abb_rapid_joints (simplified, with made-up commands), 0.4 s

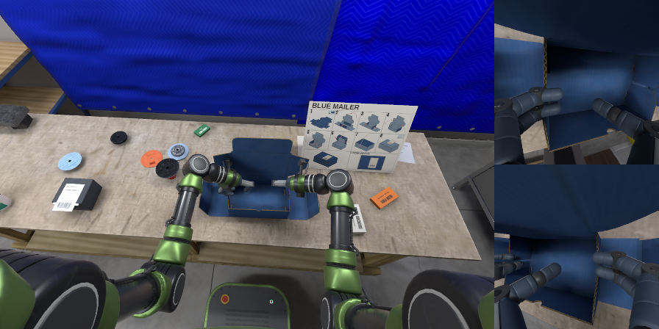R joints 6 -3 102 63 -87 71, 517 -118 1010, 41 35 -85, 16 -94 -31, 43, tips 0 -29 129, 12 28 131, -12 33 133. L joints -4 3 92 58 -86 94, 496 51 973, 6 -31 -95, -1 -95 31, 39, tips 0 29 129, 12 -26 129, -12 -28 131. Torso joints 800. Base. Head 3 57. Camera 99 3 1792, 54 3 -84, 5 -100 0
T_ROB_R: MoveAbsJ [6.5,-3.3,101.6,62.6,-87.4,71.4], v10, fine, tool0;
T_ROB_R: g_MoveTo 42.8;
T_ROB_R: Set_thumb [0.0,-29.2,129.4];
T_ROB_R: Set_index [11.5,28.2,130.9];
T_ROB_R: Set_middle [-11.5,33.2,133.4];
T_ROB_L: MoveAbsJ [-4.5,3.4,91.5,57.9,-86.5,93.8], v10, fine, tool0;
T_ROB_L: g_MoveTo 39.0;
T_ROB_L: Set_thumb [0.0,29.2,129.3];
T_ROB_L: Set_index [11.5,-25.5,129.2];
T_ROB_L: Set_middle [-11.5,-28.1,130.5];
Set_torso [799.6];
Set_base [0.0,0.0,0.0];
Set_head [2.9,57.3];

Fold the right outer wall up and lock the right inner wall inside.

T_ROB_R: MoveAbsJ [16.0,0.2,105.5,54.7,-108.5,87.3], v300, fine, tool0;
T_ROB_R: g_MoveTo 40.1;
T_ROB_R: Set_thumb [0.0,-29.7,129.8];
T_ROB_R: Set_index [11.5,28.5,130.9];
T_ROB_R: Set_middle [-11.5,27.9,130.9];
T_ROB_L: MoveAbsJ [-3.9,3.6,89.0,59.6,-86.2,91.8], v30, fine, tool0;
T_ROB_L: g_MoveTo 45.4;
T_ROB_L: Set_thumb [0.0,29.0,129.3];
T_ROB_L: Set_index [11.5,-33.0,133.2];
T_ROB_L: Set_middle [-11.5,-33.4,134.0];
Set_base [0.1,0.1,0.0];
